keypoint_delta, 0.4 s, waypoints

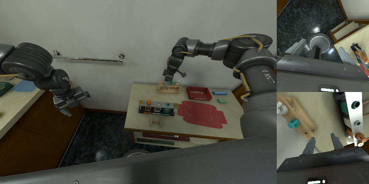R 212 522 499, -7 100 2, -34 0 -94, 52. L -304 439 238, 0 100 0, 81 0 58, 110. Camera 1542, 0 79 62, 100 0 0

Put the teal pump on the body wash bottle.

R560501554541500485465500549 L500500500
